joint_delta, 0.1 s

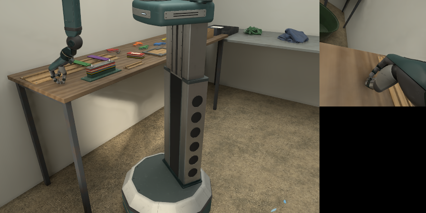R joints 33 74 102 -33 -14, 497 -273 865, -6 -14 -99, 93 -37 0, 4, tips 15 32 124, 16 59 125, 7 44 68. Torso joints 881. Base. Camera 521 1060 1325, -37 -81 -45, -91 41 -1

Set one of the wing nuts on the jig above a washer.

R500498502500500496t501506498i501496499m500500497 B500500500
